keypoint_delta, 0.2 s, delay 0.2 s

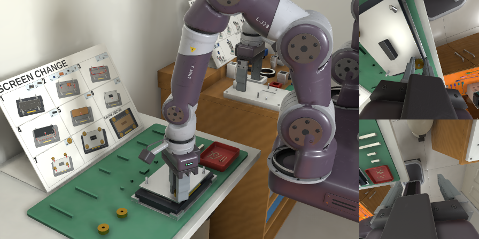R 215 505 1209, 0 100 0, 54 0 84, 94. L 4 622 812, 0 100 0, 43 0 -90, 23. Base. Camera 682, 0 47 88, 100 -1 0

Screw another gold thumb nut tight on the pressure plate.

L500500500506499486495500514 B500500500
